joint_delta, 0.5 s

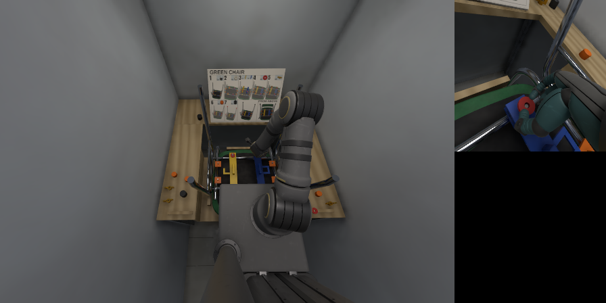R joints 9 51 11 126 54 -33 9, 413 -25 116, 11 25 -96, 44 -88 -18, 12, tips 14 21 91, 15 55 92, 5 37 56. Torso joints 580. Base. Head 0 62. Camera 4 159 913, 47 0 -88, 0 -100 0

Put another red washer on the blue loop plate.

R501517501491490493509496t500502498i500495498m500500499
